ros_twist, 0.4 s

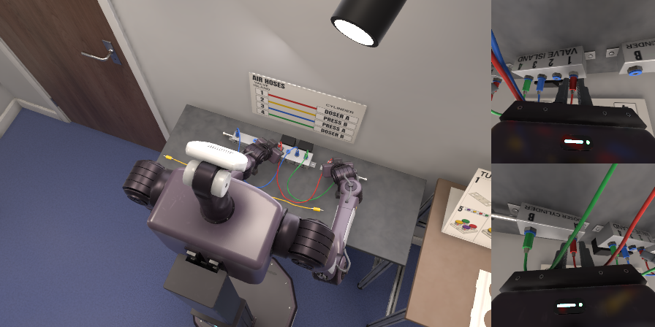R 554 -201 74, 52 26 -81, -43 90 1, 23. L 552 27 72, 63 -22 -74, 33 94 0, 16. Base. Camera -203 -240 1642, 37 21 -90, 38 -92 -6

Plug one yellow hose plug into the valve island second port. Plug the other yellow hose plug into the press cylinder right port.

right_twist: {linear: {x: -0.014, y: -0.006, z: 0.017}, angular: {x: -0.02, y: 0.00, z: 0.01}}
right_gripper: {position: 0.028}
left_twist: {linear: {x: -0.013, y: 0.004, z: 0.018}, angular: {x: 0.01, y: 0.00, z: -0.01}}
left_gripper: {position: 0.028}
cmd_vel: {linear: {x: 0.000, y: 0.000}, angular: {z: 0.000}}
